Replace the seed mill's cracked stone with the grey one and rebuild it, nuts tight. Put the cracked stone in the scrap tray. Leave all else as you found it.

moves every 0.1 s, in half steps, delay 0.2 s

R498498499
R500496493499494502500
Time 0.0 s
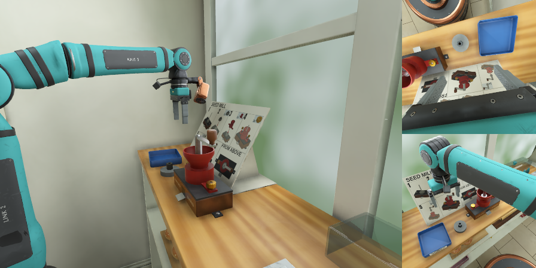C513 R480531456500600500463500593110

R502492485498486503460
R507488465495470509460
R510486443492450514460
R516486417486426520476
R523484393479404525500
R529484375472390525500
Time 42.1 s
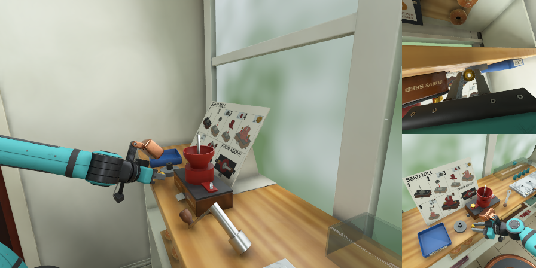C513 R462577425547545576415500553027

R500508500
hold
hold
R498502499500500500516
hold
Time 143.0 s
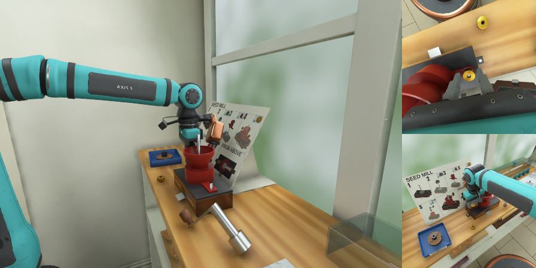C513 R490563419500600500460500592035

R498498499500362500500
R498498499500356500500
R498498499500356500500
R498498499500354500500
R498498499500356500500
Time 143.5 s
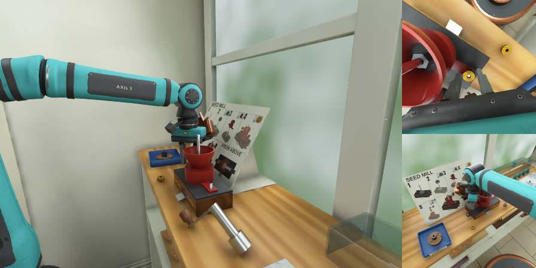C513 R490563419501600500402501519035

R498498499500356500500
R498498499500356500500
R498496499499354502500
R498498499499354502500
R500498500500358500500
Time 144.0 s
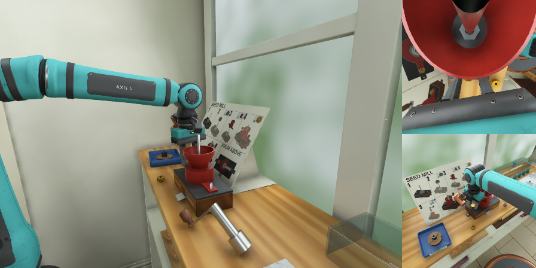C513 R489563419501600500434501425035

R498498499500370500500
R498498499500394500500
R498498499500458500500
R498498499500526500480
R498498499500586500500
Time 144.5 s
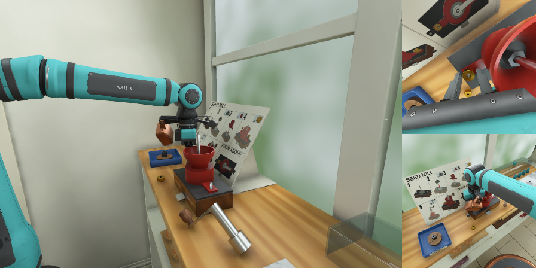C513 R490563419500600500510500401035

R498498499500620500500
R498498499500638500500
R498498499500644500500
R498498499500646500500
R498498499500646500500
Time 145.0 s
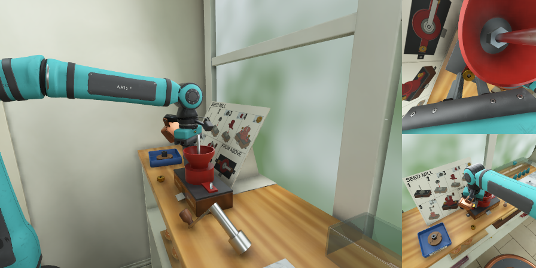C513 R490563419500600500437500422026

R498498499500646500500
R497498498500644500500
R497498498500644500500
R497498498500644500500
R497498498502646501500
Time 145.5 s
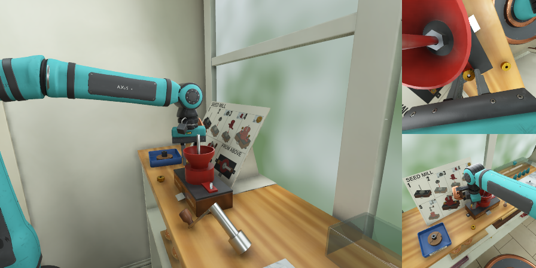C513 R490563419500600500401500515026

R497498498502642501500
R497498498500632500500
R497498498499606502500
R497498498499542502500
R497498498499474502510
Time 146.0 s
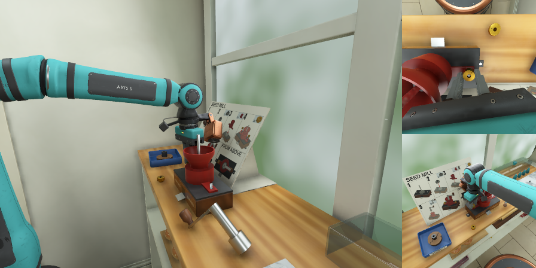C513 R490563419501600500457500590026

R497498498500414500509
R497498498500378500500
R498498499500362500500
R498498499500356500500
R498498499500356500500
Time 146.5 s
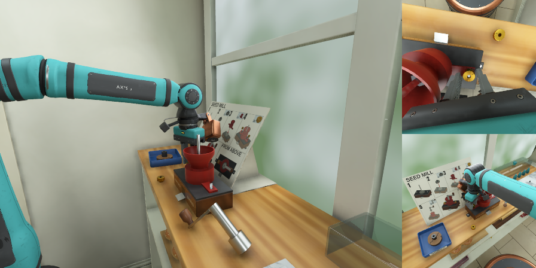C513 R490563419500600500418500557035

R498496499500354500500
R498498499500354500500
R498498499500356500500
R498498499500356500500
R498498499500356500500
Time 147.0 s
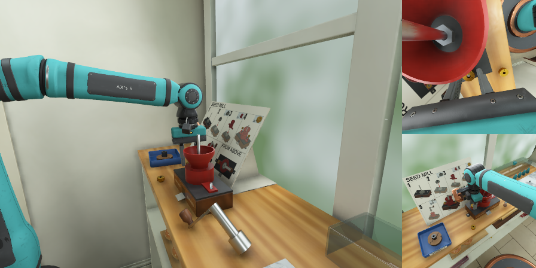C513 R489563419501600500409501458035

R498498499500356500500
R498498499500358500500
R498498499500368500500
R500498500500392500500
R500498500499458502500
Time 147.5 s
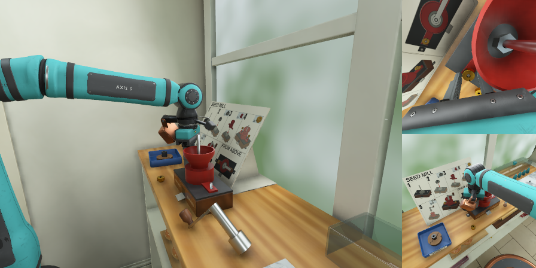C513 R489563419500600501488501401035

R498498499499528502480
R498498499500588500500
R498498499498620499500
R498498499498638499500
R498498499500644500500
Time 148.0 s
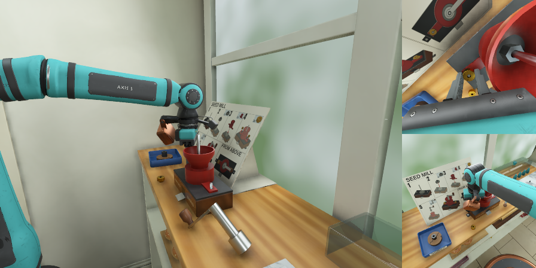C513 R490563419500600500473500404027

R498498499500644500500
R498496499500640500500
R498496499500614500500
R497496498500584500500
R497496498500560500500
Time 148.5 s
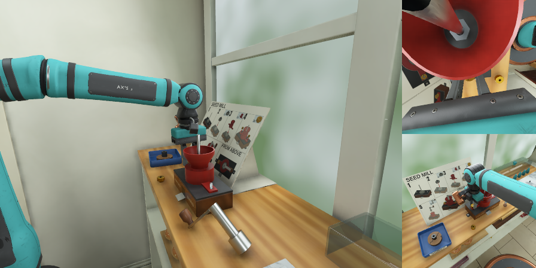C513 R490563419500600500405500470027

R497496498500550500500
R497496498500548500500
R497496498500552500500
R497496498500576500500
R497496498500604500500
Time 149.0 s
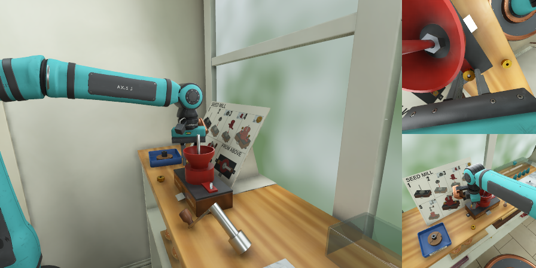C513 R490563419500600500401500510027

R497496498500628500500
R497496498500636500500
R498498499500470500500
hold
hold
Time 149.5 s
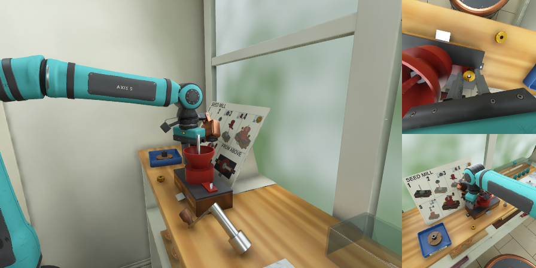C513 R490563419500600500432500574027

hold
hold
R499498502500508500500
R499498502500526500500
R499498502500538500500
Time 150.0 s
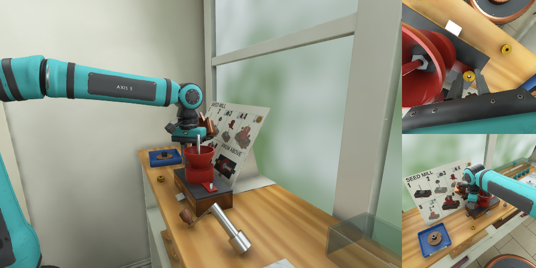C513 R490563419500600500409500542026

R499498502500542500500
R500498500500544500500
R500498500500546500500
R500498500501546498500
R500498500501544498500
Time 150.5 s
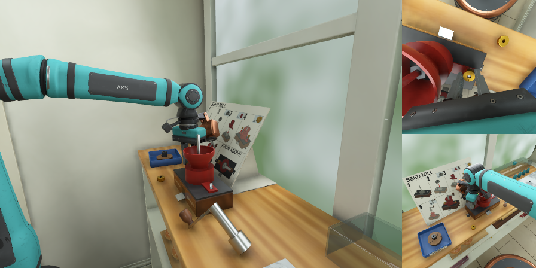C513 R490563419500600500424500565026

R500498500501534498500
hold
R498498499500510500500
hold
hold
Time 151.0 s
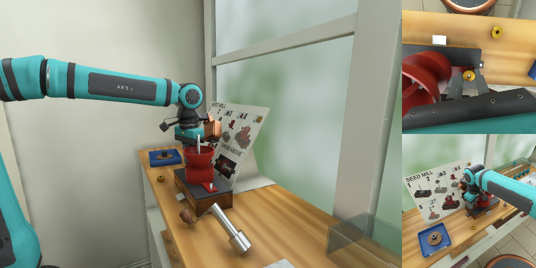C513 R490563419500600500438500578026

R498498499500504500514
hold
hold
hold
R498496499
R498486499
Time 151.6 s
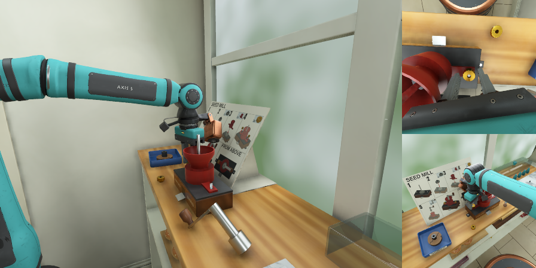C513 R490563419500600500439500579040

R497472501
R491454508500498500500
R482446519500496500500
R464460542500490500500
R445484558500486500500
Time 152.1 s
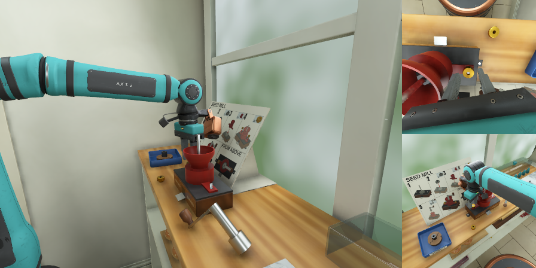C513 R489558420500600500439500579040

R427512557500480500500
R412532539500478500500
R402548505502476501500
R398556476502478501500
R412562460502482501500
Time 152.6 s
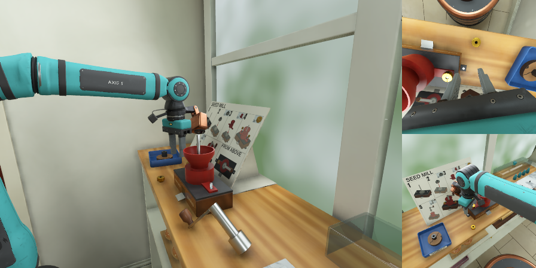C513 R474560429500600499429501570040

R432562463502486501500
R459554476
R479542488
R491524495
hold
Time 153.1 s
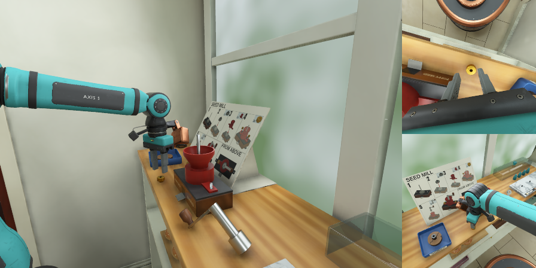C513 R461572423500600500422500563040

hold
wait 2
R501502505500504500500
R501508510500508500500
R502516513500510500500
R501522510501510498500
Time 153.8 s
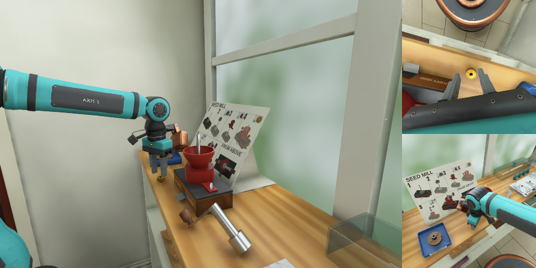C513 R461574423500600500423500564040

R500522504
R499518502500504500495
hold
R500504500500500500500
R498500499
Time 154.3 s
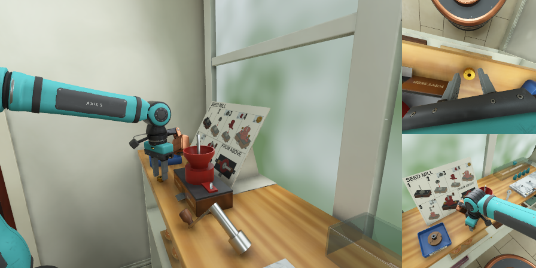C513 R462578425500600500427500568035

R498498499500500500479
R498498499500500500500
hold
hold
R498496499
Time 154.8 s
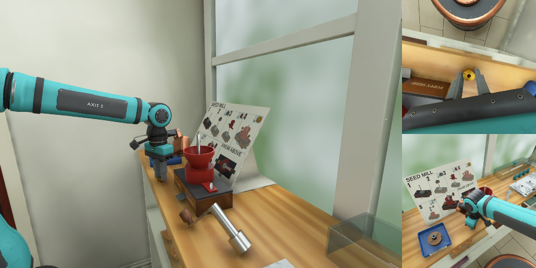C513 R462578425500600500427500568027

R498484499
R499466497
R505434491
R514404480501498498500
R527382462501496498500
R538372446501494498500
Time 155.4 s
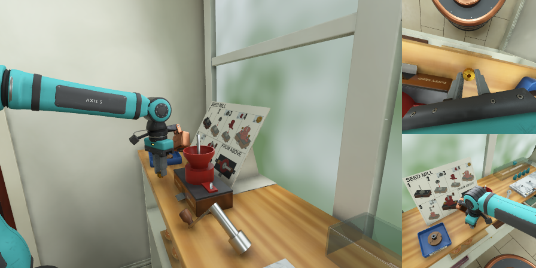C513 R463570424500600501426500568026

R552374431501492498500
R561378420501492498500
R570388411501492498500
R578398406501490498500
R588414401499490497500
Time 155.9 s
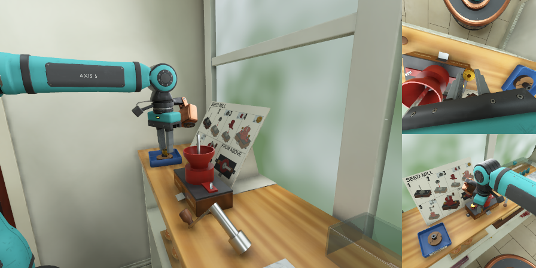C513 R474544411501600503423499564026

R597434397498488499500
R605462395496488500500
R609490397495488501500
R599528409495490501500
R582560427495492501500
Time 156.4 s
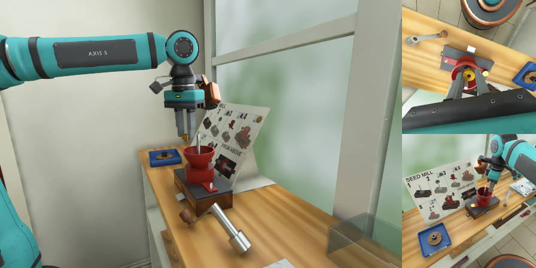C513 R494532390501600502418499558026

R555582449
R531588470
R514574485
R504552493
R499528497
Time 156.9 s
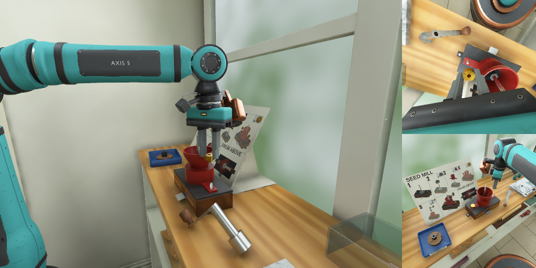C513 R506547380500600500416500555026

hold
hold
hold
hold
R499510502
R499522502
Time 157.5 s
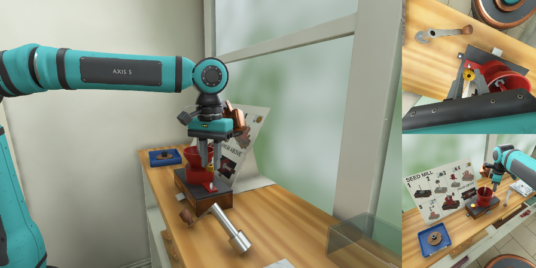C513 R506551380500600500416500555026

R499536502
R497542501
R497540501
R498530499
R498516499
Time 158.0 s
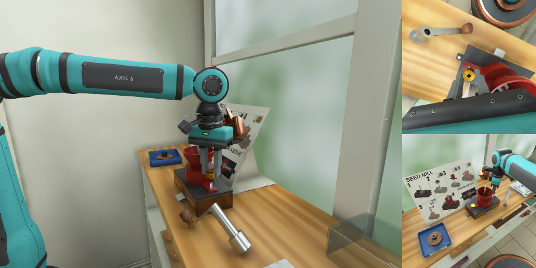C513 R506558380500600500416500555026

hold
hold
hold
R497504501
R497508501
R497512501
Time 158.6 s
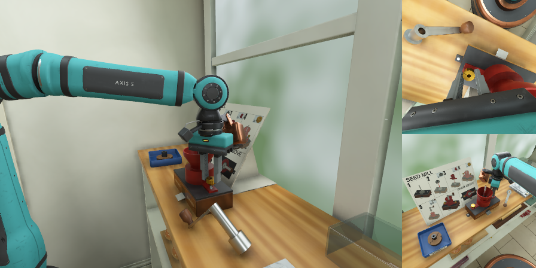C513 R506560380500600500416500555026

R498510499502506501500
R498506499502536501500
R498502499500572500500
R499500502500606500500
R499500502500628500500
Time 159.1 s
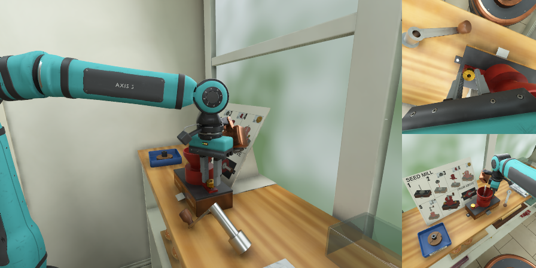C513 R506562380500600501426500568026

R499500502500640500500
R499500502500644500500
R499500502500644500500
R499500502502646501500
R499500502502646501500
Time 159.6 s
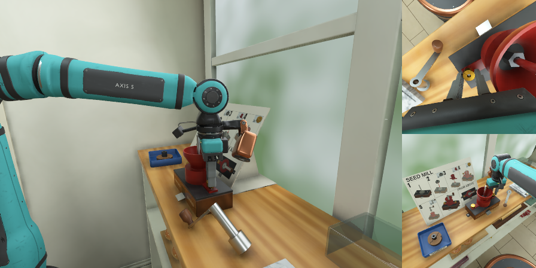C513 R506562380500600500514500599026

R499500502502646501500
R499500502499646502500
R499500502499646502500
R499500502500646500500
R499500502502646501500
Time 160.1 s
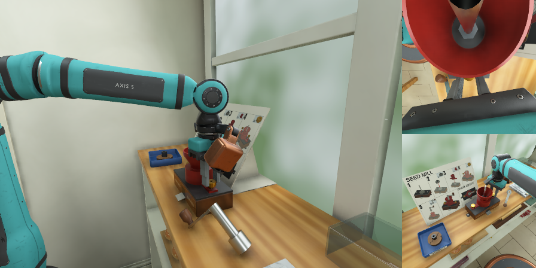C513 R506562380500600500592500538026

R499500502502646501500
R499500502502644501500
R499500502502634501500
R499500502502612501500
R499500502502546501500
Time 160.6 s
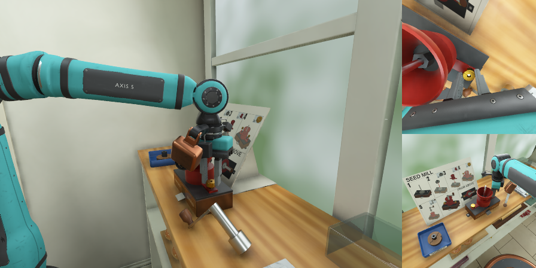C513 R506562380500600500580500441026

R499500502502472501510
R499500502502410501509
R499500502500376500500
R498498499501362498500
R498496499501358498500
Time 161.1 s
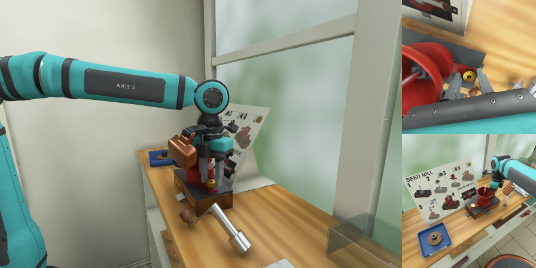C513 R506563380500600500589500454035

R498496499501356498500
R497498501499354497500
R497498501499354497500
R497498501498354499500
R498498499500356500500
